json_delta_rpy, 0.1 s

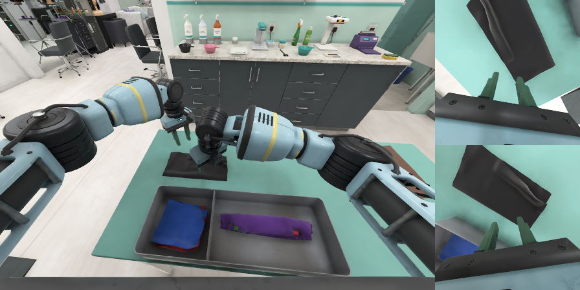R 509 37 903, 14 12 -98, 62 -78 -1, 41. L 641 141 903, -9 -8 -99, -63 78 -1, 38. Base. Head 0 46. Camera 178 0 1348, 70 0 -72, 0 -100 0

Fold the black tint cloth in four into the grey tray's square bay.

{"right": {"position": {"x": 0.2, "y": 3.8, "z": -2.3}, "rotation": {"roll": 0.5, "pitch": -0.2, "yaw": -3.3}}, "left": {"position": {"x": -0.8, "y": -4.9, "z": -2.7}, "rotation": {"roll": -0.1, "pitch": 0.1, "yaw": -3.6}}}
